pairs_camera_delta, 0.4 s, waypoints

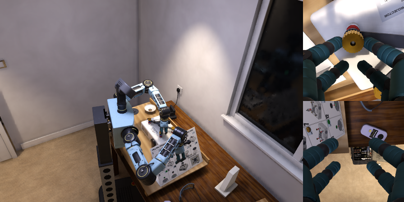R 162 367 1519, -2 80 60, 46 54 -71, 38, tips 19 -27 131, 19 28 131, -19 27 131, -19 -27 131. L 98 255 1949, -2 80 60, -5 -60 80, 23, tips 19 19 131, 19 -20 132, -19 -14 130, -19 13 130. Base. Camera 1607, 3 -80 -60

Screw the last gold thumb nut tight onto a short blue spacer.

R: position x=+0 y=+0 z=+0 rotation rx=-0.1 ry=+0.0 rz=+0.0 grip=+1 index index_x=+0 index_y=+0 index_z=+0 middle middle_x=+0 middle_y=+0 middle_z=+0 ring ring_x=+0 ring_y=+0 ring_z=+0 | L: position x=-6 y=+9 z=-12 rotation rx=-0.8 ry=+39.6 rz=+29.5 grip=-17 thumb thumb_x=+0 thumb_y=-19 thumb_z=-8 index index_x=+0 index_y=+28 index_z=-14 middle middle_x=+0 middle_y=+22 middle_z=-11 ring ring_x=+0 ring_y=-22 ring_z=-11 | base forward=+0 left=+0 turn_left=+0.0
